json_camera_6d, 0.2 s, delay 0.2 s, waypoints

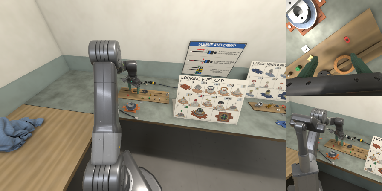R -79 -43 914, 0 75 66, -78 -42 47, 83. Camera 643, 0 -74 -67
{"arm": {"position": [-0.079, -0.043, 0.914], "rotation": [-0.631, 0.513, -0.583, -0.776, -0.417, 0.473], "gripper": 0.083}}

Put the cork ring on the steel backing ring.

{"arm": {"position": [-0.072, -0.066, 0.967], "rotation": [-0.630, 0.518, -0.578, -0.776, -0.410, 0.478], "gripper": 0.083}}
